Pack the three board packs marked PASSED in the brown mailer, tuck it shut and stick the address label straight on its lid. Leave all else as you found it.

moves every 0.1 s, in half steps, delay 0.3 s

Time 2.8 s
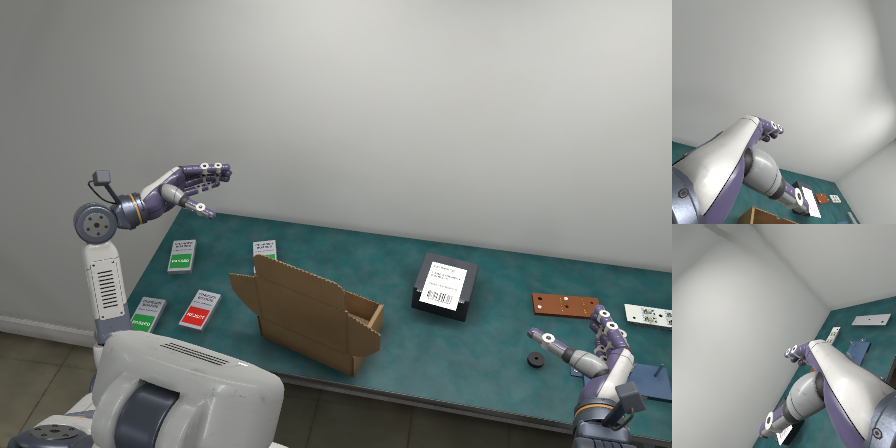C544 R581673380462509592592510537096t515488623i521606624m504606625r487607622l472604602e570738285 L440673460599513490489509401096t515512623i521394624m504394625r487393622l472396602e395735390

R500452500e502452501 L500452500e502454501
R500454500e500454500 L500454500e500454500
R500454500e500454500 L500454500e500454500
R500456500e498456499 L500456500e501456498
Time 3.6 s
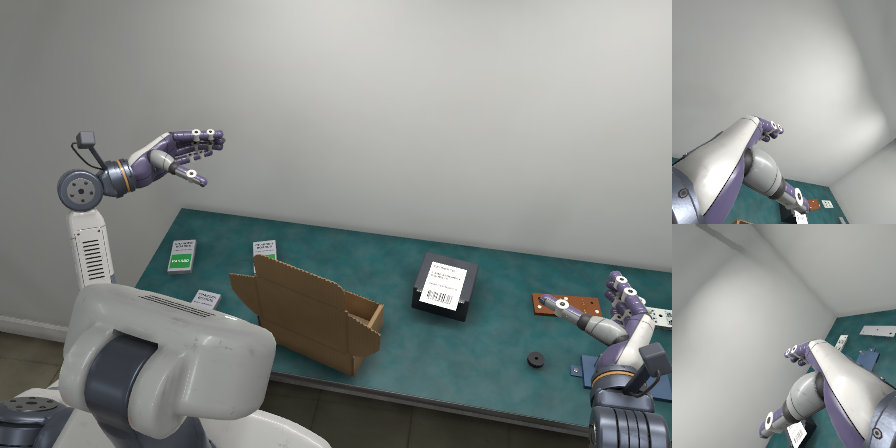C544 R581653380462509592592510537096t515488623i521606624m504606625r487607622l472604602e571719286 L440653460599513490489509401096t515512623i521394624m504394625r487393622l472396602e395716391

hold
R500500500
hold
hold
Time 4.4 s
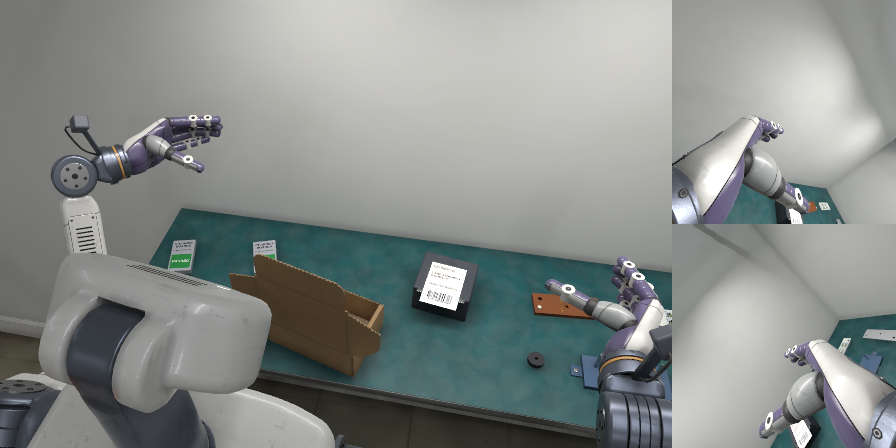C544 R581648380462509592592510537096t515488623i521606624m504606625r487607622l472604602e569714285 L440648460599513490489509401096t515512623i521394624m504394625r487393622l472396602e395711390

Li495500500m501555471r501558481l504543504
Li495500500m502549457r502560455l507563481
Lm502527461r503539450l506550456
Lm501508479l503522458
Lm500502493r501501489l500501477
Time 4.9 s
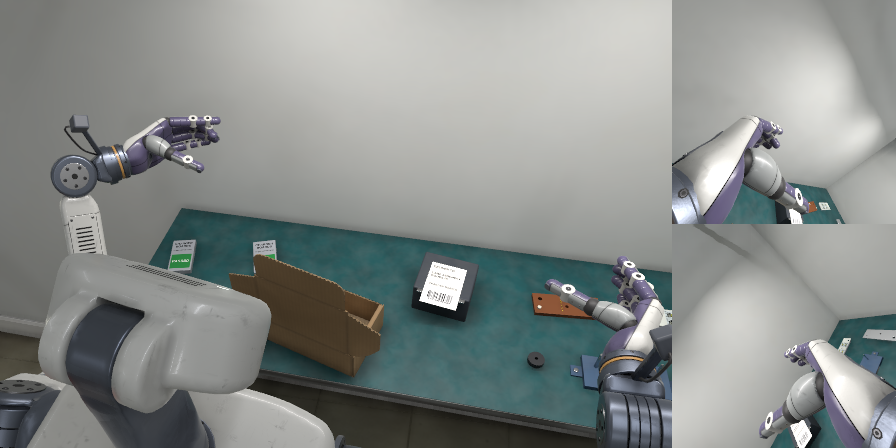C544 R581648380462509592592510537096t515488623i521606624m504606625r487607622l472604602e569714285 L440648460599513490489509401079t515512623i517395624m505441608r487437613l474425609e395711390

Lm500501495r500500498l500500494
Lr500499496l500500495
hold
Lm500500499l501500498
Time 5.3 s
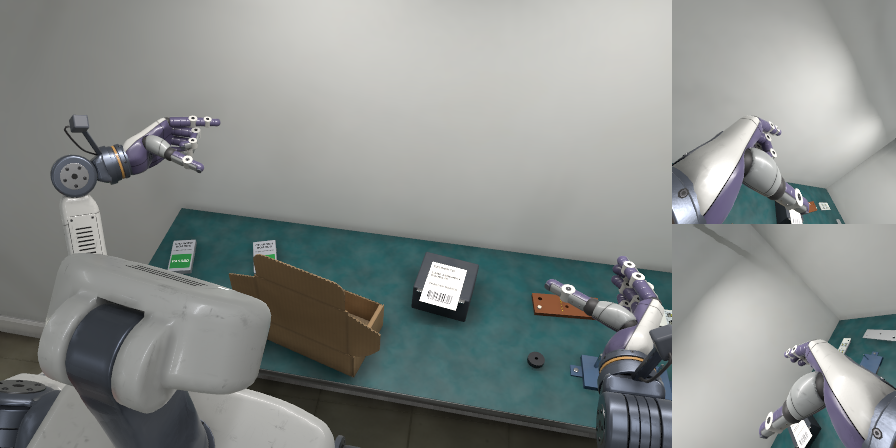C544 R581648380462509592592510537096t515488623i521606624m504606625r487607622l472604602e569714285 L440648460599513490489509401072t515512623i515395624m506456578r490461571l478461564e395711390

hold
Ri499500500m500491500r500498500 Lr500500499
Ri497500500m500470494r500475500l501490505
Ri495500500m501447474r501445484l504460505
Ri495500500m502449453r502441459l507438484
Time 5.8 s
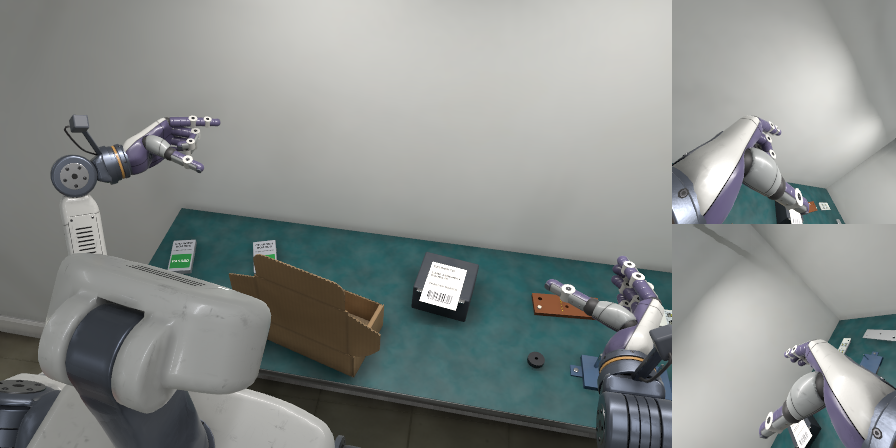C544 R581648380462509592592510537096t515488623i521606624m504606625r487607622l472604602e569714285 L440648460599513490489509401072t515512623i515395624m506457574r490460567l479461560e395711390

Rm502470457r502461446l506448457
Rr502487462l503475456
Rl500497472
Rm500499498r500500495l500500493
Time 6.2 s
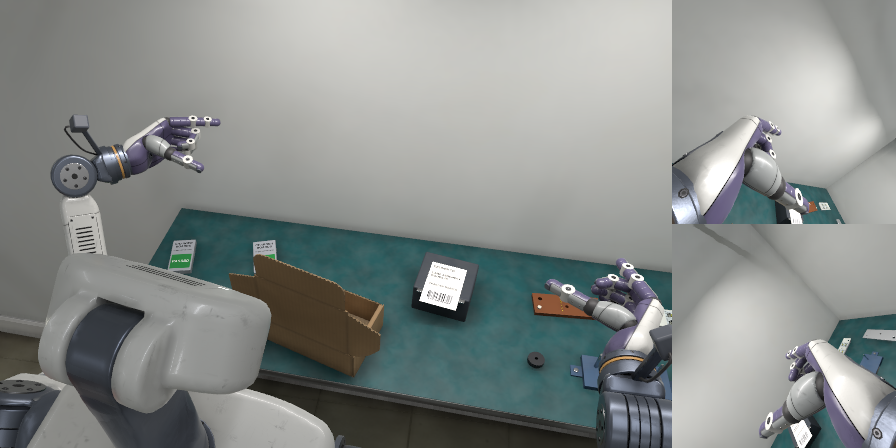C544 R581648380462509592592510537073t515488623i516605624m505547590r489545594l477551599e569714285 L440648460599513490489509401072t515512623i515395624m506457574r490460566l479461560e395711390

Rr500500498l501500498
Rl501500498
Rl501500498
hold
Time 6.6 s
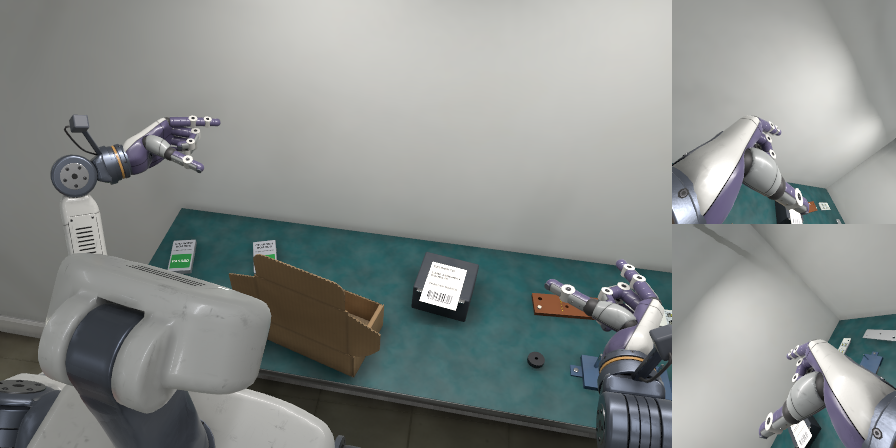C544 R581648380462509592592510537072t515488623i515605624m506543575r490540566l479538561e569714285 L440648460599513490489509401072t515512623i515395624m506457574r490460566l479461560e395711390

Rl500501499
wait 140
B500500495
B500500482
B500500463
B500500447
B500500438
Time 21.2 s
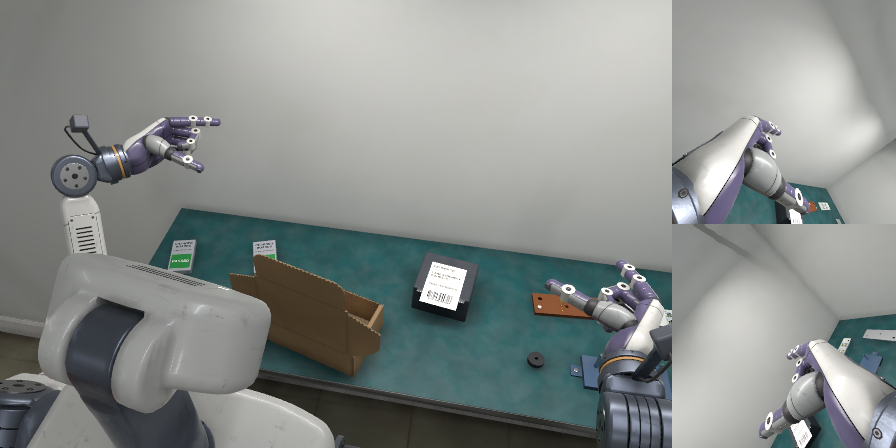C544 R582647379463509593593510536072t515488623i515605624m506543575r490540566l479539559e569714283 L441648460599513489488509401072t515512623i515395624m506457574r490460566l479461560e397711391

B500500437
B500500444
B500500460
B500500478
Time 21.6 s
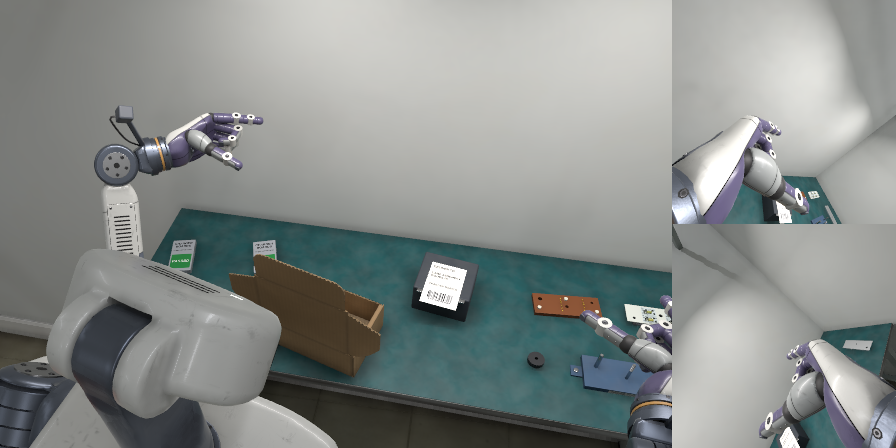C544 R593648359478509597597510522072t515488623i515605624m506543575r490540566l479539559e564714265 L466648460596513474473509404072t515512623i515395624m506457574r490460566l479461560e413711400

hold
hold
B500500500
hold
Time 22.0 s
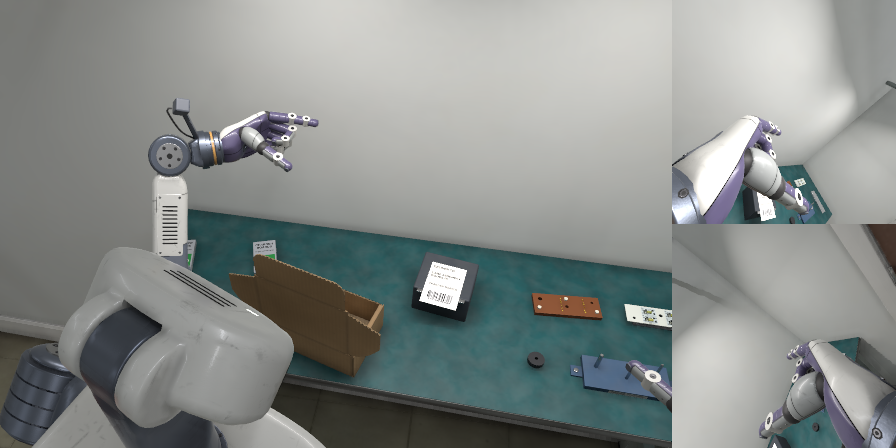C544 R598648345487509599599510512072t515488623i515605624m506543575r490540566l479539559e561714257 L482648458593513465464509407072t515512623i515395624m506457574r490460566l479461560e421711403

hold
hold
hold
hold
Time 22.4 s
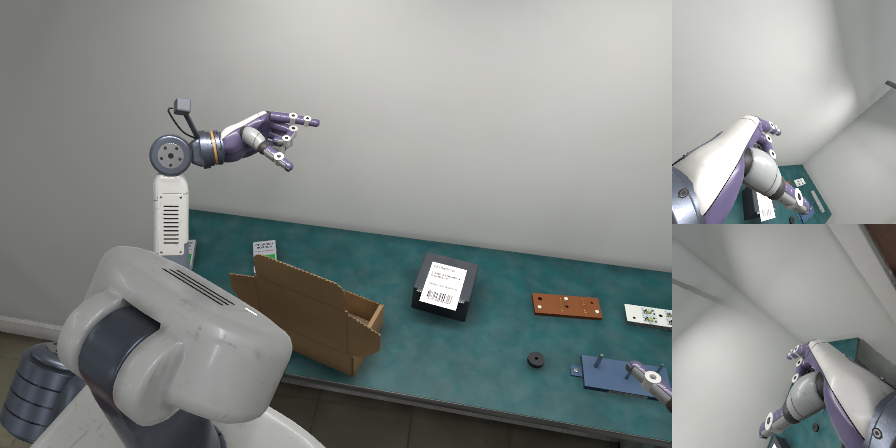C544 R598648345487509599599510512072t515488623i515605624m506543575r490540566l479539559e561714257 L481648458593513465464509407072t515512623i515395624m506457574r490460566l479461560e420711403

hold
hold
hold
hold
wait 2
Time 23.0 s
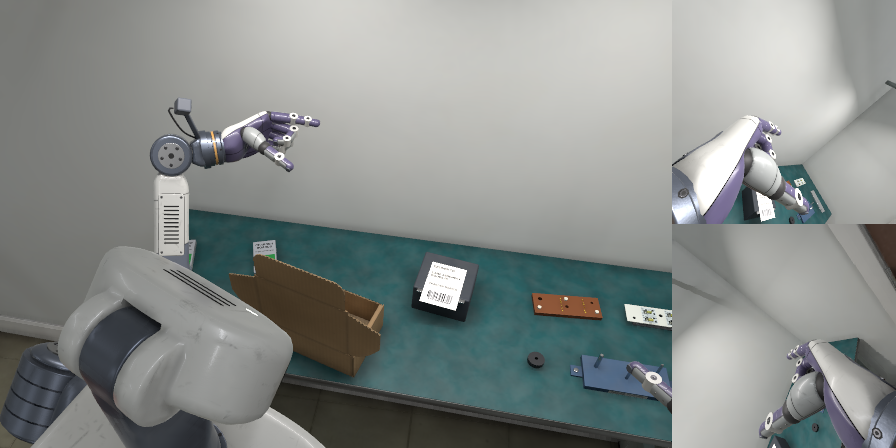C544 R598648345487509599599510512072t515488623i515605624m506543575r490540566l479539559e561714257 L482648458593513465464509407072t515512623i515395624m506457574r490460566l479461560e420711403

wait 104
R496510529494486489500t500509502i500485502 L492520508509506508500t500491502i500510502
R493518562487472475500t500512502i500483502 L485542513519512517500t500488502
R489528591483460464500t500512501i500485501 L478562521527516523500t500493501i500509501
R486530603481454459500t500510500i500489500 L476570525532518527500t500497500i500505500
R481534603480452456500t500509500i500489500 L476574525533518530500t500498500
R478534600480452452500t500510500i500489500 L477572523535518530500t500497500
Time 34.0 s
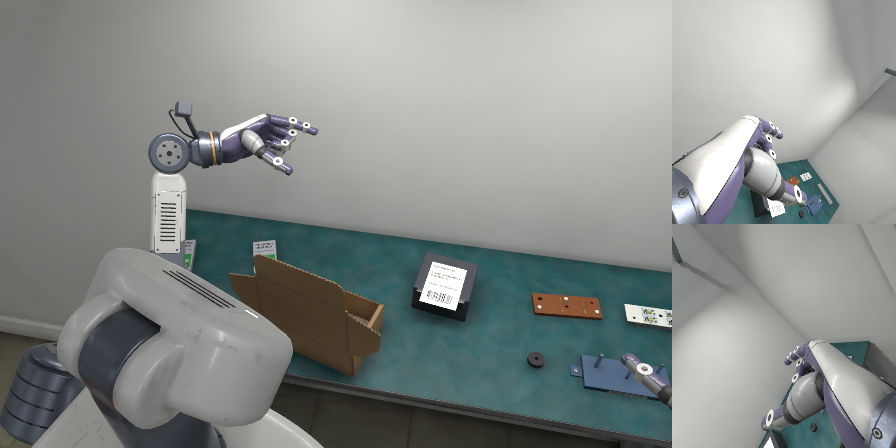C544 R596651355475518595596498526052t515499625i515589626m506543575r490540566l479539559e565710257 L479655460589525461457515411056t515502625i515405626m506457574r490460566l479461560e416710404

R476538590481456453500t500510500i500490500 L475572522533518530500t500501500i500501500
R475536583484458452500t500509500i500495500 L475572522534518528500t500495501i500507501m500500499r500500499l500499499
R469538576485458450500t500509500i500496500 L475574522534518528500t500498500i499500500m500499500r499500500
R466538573486458448500t500499500 L476574520536518529500t500495500i500505500m500500499r500500499
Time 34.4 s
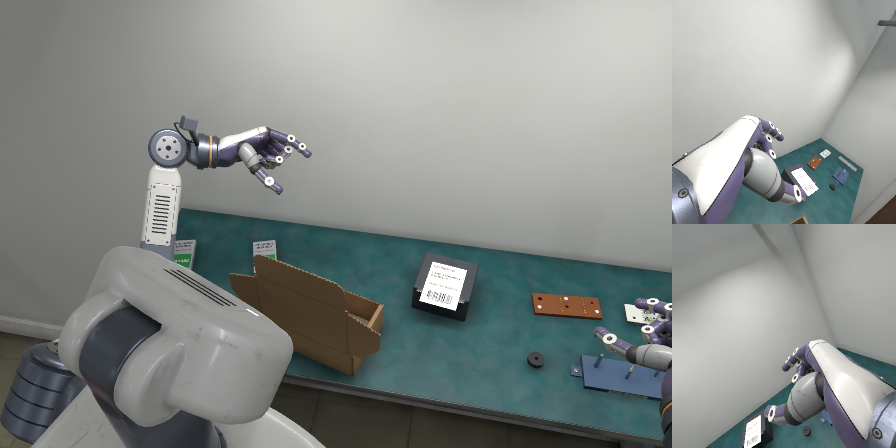C544 R591658373456541580579476556034t515510625i515576626m506543575r490540566l479539559e578698259 L474670465576550460443524422053t515500625i515408625m506457574r490460566l479461560e409707406

R464542567486458446500t500505499i501490498m500500499r500500499l500500499 L476572520535518530500t500490500i501510500m500500497r500500497l500500498
R463542565486460446500i500499500m500501500r500501500l500499500 L478572521533520530500t500484500i501517500l500500497
R460544561487460444500t500509499i500493499m500500499r500500499 L478574521533520530500t500504499i500493499m500500501r500500501l500500501
R457544558489462445500t501516497i501488497m500500497r500500497l500500498 L476576520533518530500t500509499l500500502
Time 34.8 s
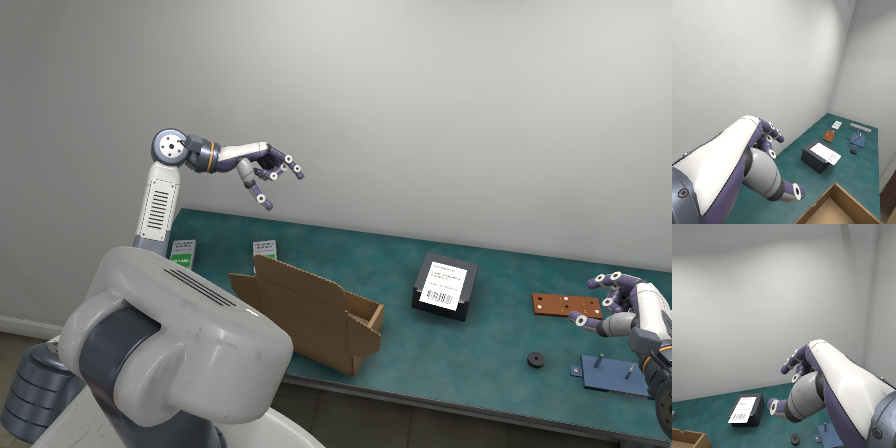C544 R585667387454564561549461578027t515516625i516571625m506543574r490540566l479539559e588686266 L469685469560572465429528436045t515495625i515414626m506456573r490460565l479461559e404705407

R453546552489462445500t500501500i500503500m500500501r500500501l500501500 L477576518534518528500l500500502
R451548548489462445500i499508501m500500501r500500501l500500501 L477576518536518529500i500496500
R449548543487462444500m500500502 L477576518536518529500
R448552539487464444500 L477576518535518530500
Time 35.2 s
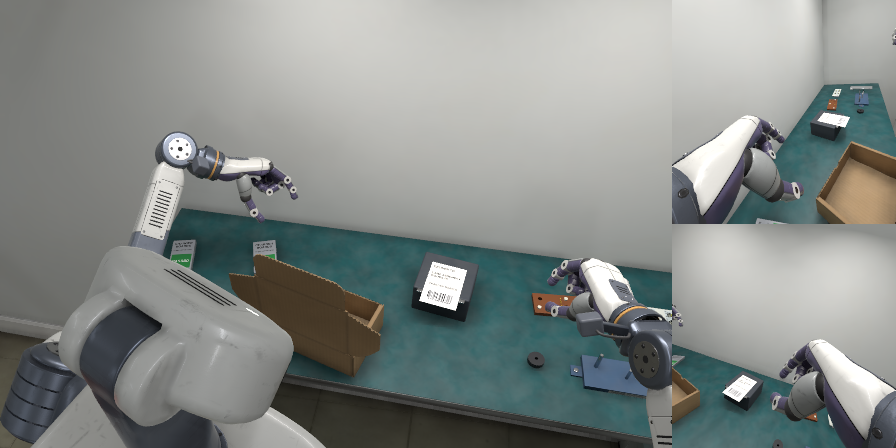C544 R578677397468584544512457590009t516529623i516562623m506543572r490540564l478539558e592685281 L464701473540588477416526452050t515497625i515408625m506456574r490460566l478461559e400703408

R446554533487464444500 L478578516533518530500
R442558529487464444500 L477578518533518530500
R439560526487462444500 L478578516534518528500
R438562523486464446500 L478578516534518528500
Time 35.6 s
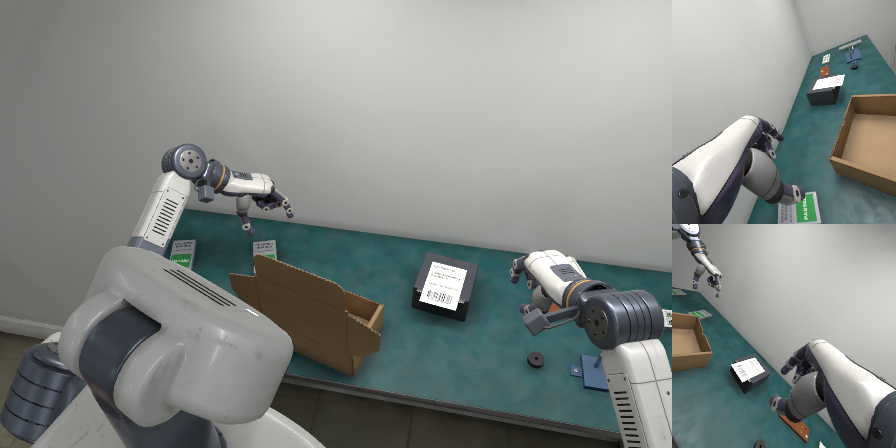C544 R569687405492595531474468591021t515522624i515572625m506543574r490540566l478539560e592686296 L458716478520598495407517468052t515499624i515408625m506456574r490460566l478461559e396704406

R444556519487468451500 L478570515530518526500
R450548515489472456500 L481560514527514523500
R468530508494482473500 L488538508518508514500
R488512503498492488500
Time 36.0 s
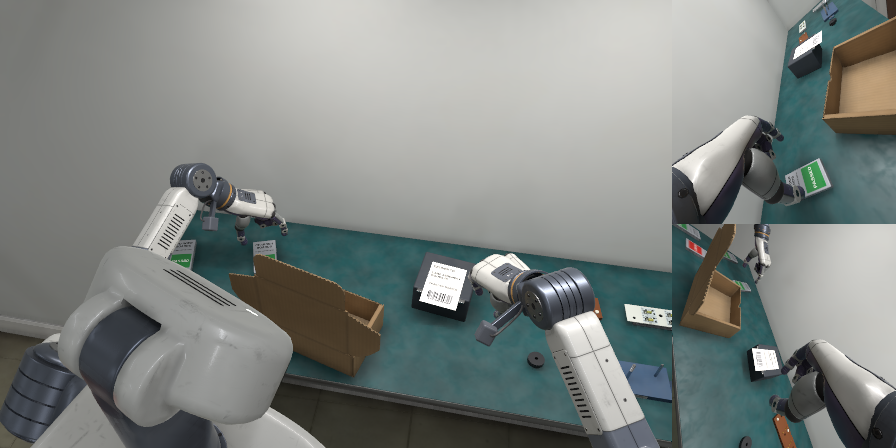C544 R559699409520595524446491583021t515522624i515572625m506543574r490540566l478539560e589687308 L453731482502599515402505482052t515499624i515408625m506456574r490460566l478461559e393706404

hold
R501500498
hold
hold
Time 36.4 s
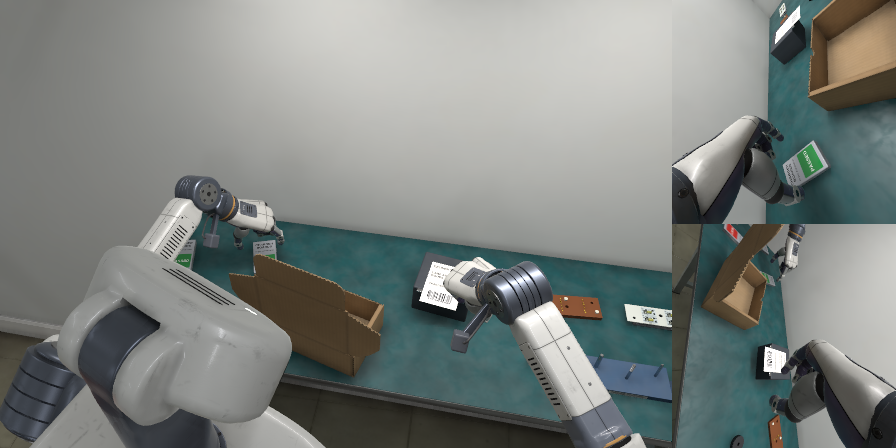C544 R555703410530592523438500579021t515522624i515572625m506543574r490540566l478539560e588687313 L452735483497597523401500486052t515499624i515408625m506456574r490460566l478461559e392707403

Le476480509
Le458462517
Le448450519
L500500500e454450519
Le460450517
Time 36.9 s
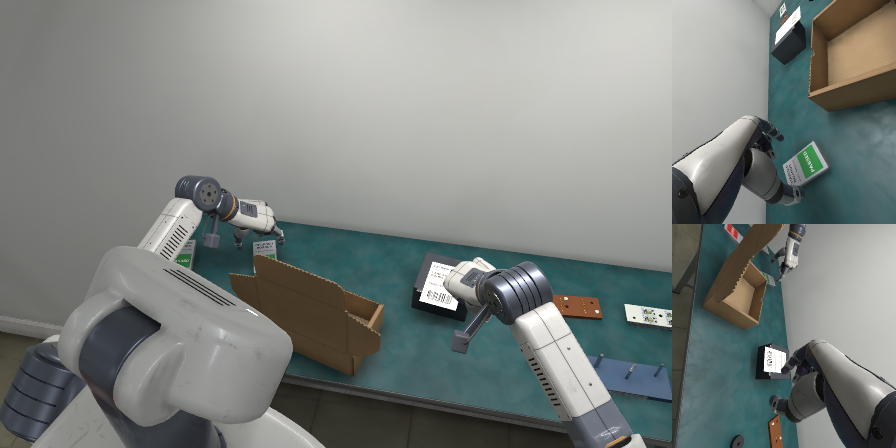C544 R555703410530593523438500579021t515522624i515572625m506543574r490540566l478539560e588687313 L452735483496597522401500486052t515499624i515408625m506456574r490460566l478461559e388704404

Le464450517
Le469448517
Le473448517
Le478450516
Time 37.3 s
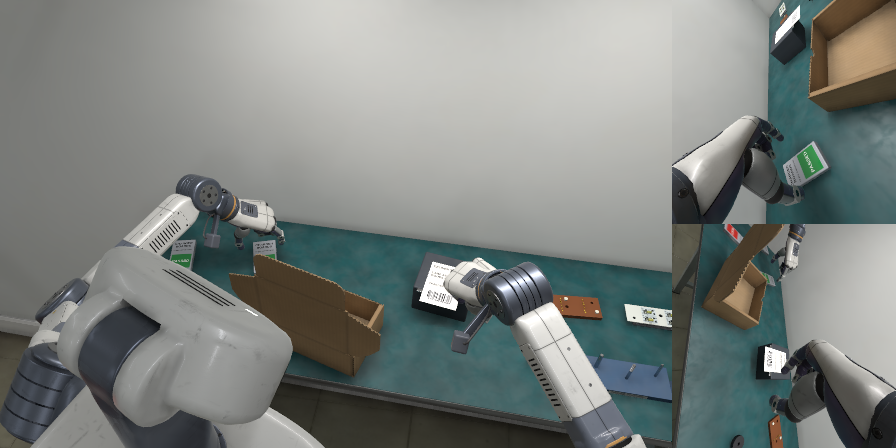C544 R555703410530593523438500579021t515522624i515572625m506543574r490540566l478539560e588687313 L452735483496597523401500486052t515499624i515408625m506456574r490460566l478461559e380694407

Le482452516
Le485452515
Le488454512
L498500499e493466510
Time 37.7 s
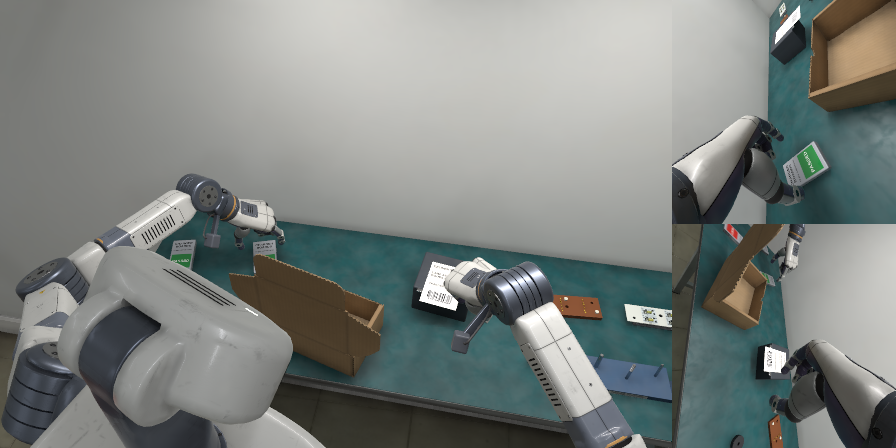C544 R555703410530593523438500579021t515522624i515572625m506543574r490540566l478539560e588688313 L452735483496597523401500486052t515499624i515408625m506456574r490460566l478461559e376684411

Le498482505
hold
hold
hold
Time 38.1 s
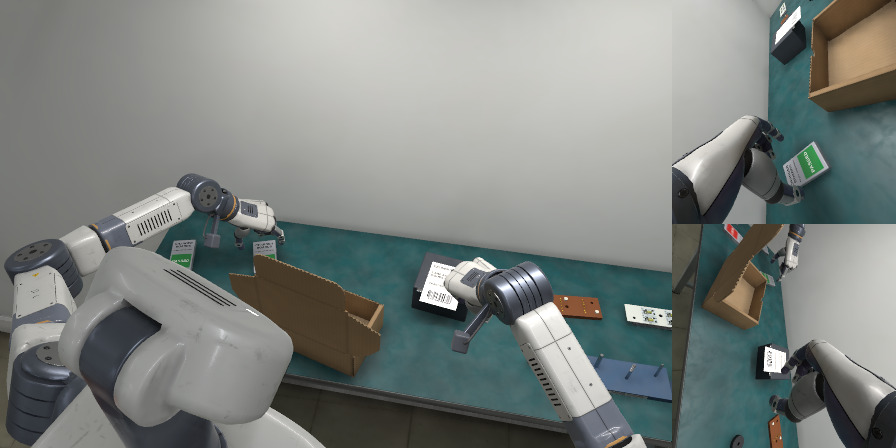C544 R555703410530593523438500579021t515522624i515572625m506543574r490540566l478539560e588687313 L452735483497597522401500486052t515499624i515408625m506456574r490460566l478461559e374677412

L498526514500502500500
L497552527500504500500
L497566527
L498560519
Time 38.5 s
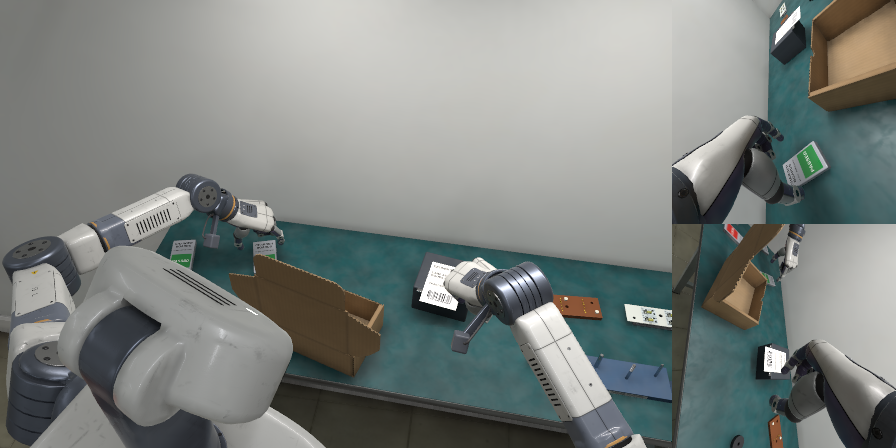C544 R555703410530593523438500579021t515522624i515572625m506543574r490540566l478539560e588687313 L452736484497597523401500486052t515499624i515408625m506456574r490460566l478461559e375678413

L499552513
L498548510
L499530506
hold
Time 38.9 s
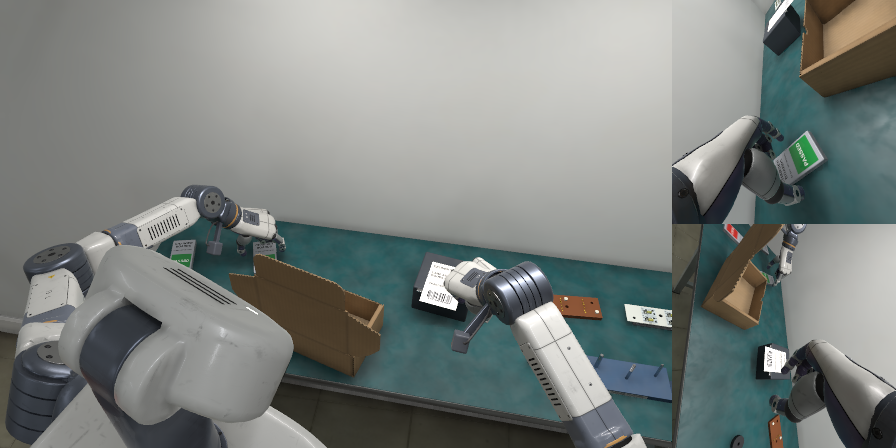C544 R555703410530593523438500579021t515522624i515572625m506543574r490540566l478539560e588687313 L451749488497597522401500488052t515499624i515408625m506456574r490460566l478461559e381684413

L500506500t500494500i500506500
Lt500488500i500512500
Lt500488500
Lt500488500i500512500
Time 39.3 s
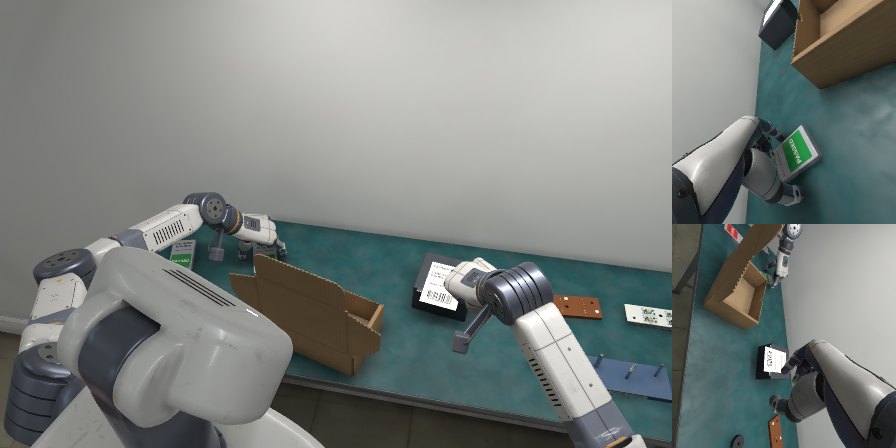C544 R555703410530593523438500579021t515522624i515572625m506543574r490540566l478539560e588687312 L451752489498597523401500488051t515498624i515408625m506456574r490460566l478461559e383686413

Lt500494500i500507500
Lt501493500i501508500m500500499r500500499
Lt502486498i502515498m500500497r500500497l501500497
Lt503480497i503521497
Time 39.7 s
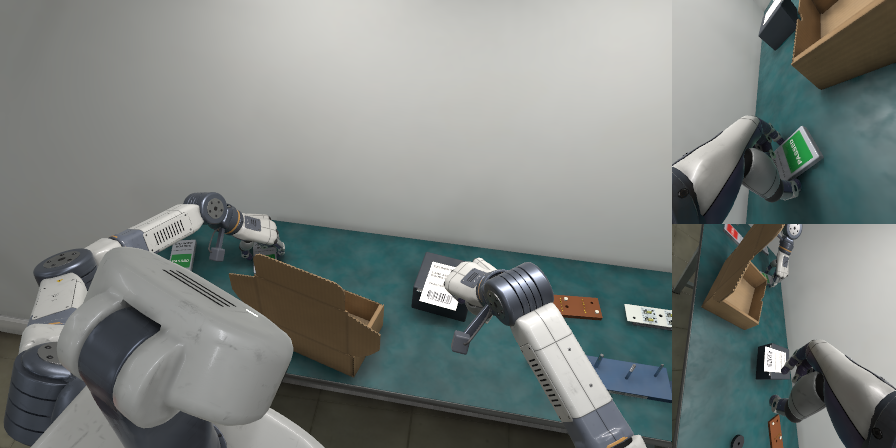C544 R555703410530593523438500579021t515522624i515572625m506543574r490540566l478539560e588687312 L452752489498597523401500488035t514488624i514419625m506456574r490460566l478461559e383686413

Lt502481497m500500497r500500497
Lt502480497i503522496m500500497r500500497l501500498
Li502522496m500500497l501500498
Lm500500497r500500497l500500498
Lm500500497r500500497l500500498
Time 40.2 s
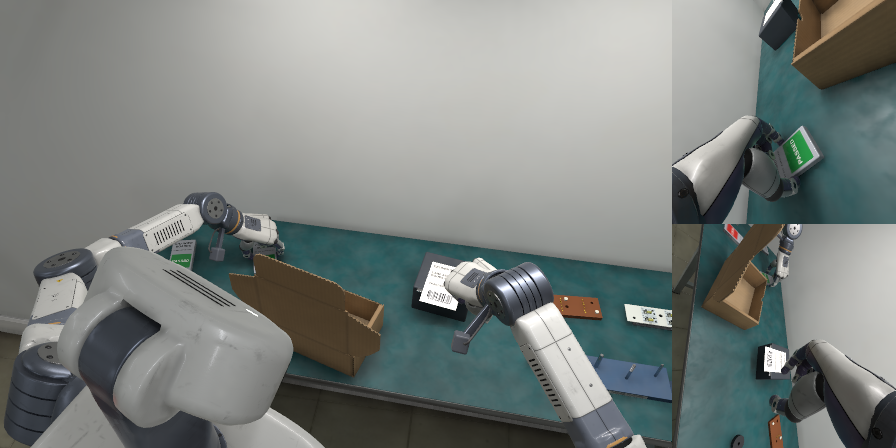C544 R555703410530593523438500579021t515522624i515572625m506543574r490540566l478539560e588687312 L452752489498597523401501487032t515485624i515421625m506456570r490460562l479461556e383686413

hold
L496494498t502480497m500500497r500499498l500499498
L496470498499502502500
L501430494500512500500
L509390484500526500500m500499498r500499499l500499499e480454511
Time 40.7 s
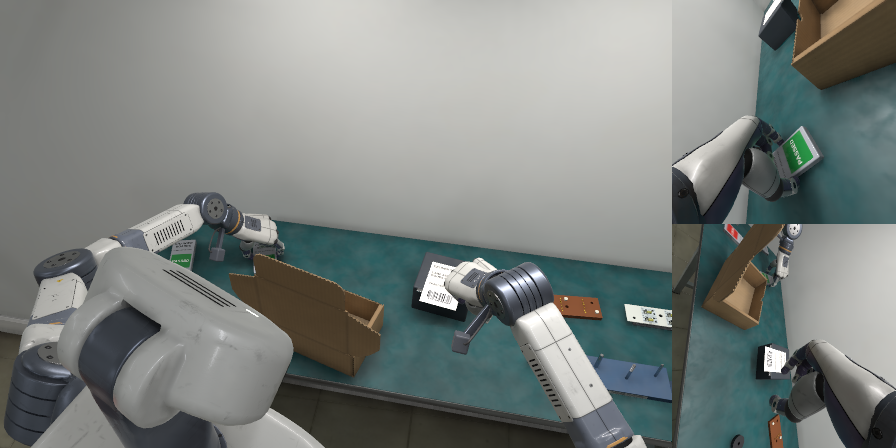C544 R555703410530593523438500579021t515522624i515572625m506543574r490540566l478539560e588687312 L451752489497597523401500488032t514485624i514421625m506456566r490460558l479460553e383685413

L513380471500540500500e484452513
L516402459498550499500
L520432450498558499500r499499499l500499499
L522454444498562499500
